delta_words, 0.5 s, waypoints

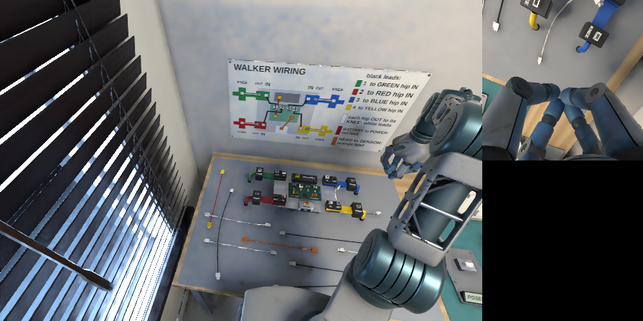R 526 611 492, 0 100 0, 45 0 89, 14, tips 0 -18 157, 10 0 157, 0 15 158, -9 0 158. Base. Camera 805, 0 75 66, 100 0 0

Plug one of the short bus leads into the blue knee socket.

R right 6 down 6 near 34 cw 43 close 2t500500499i499500500m500499499r500500500 B500500501
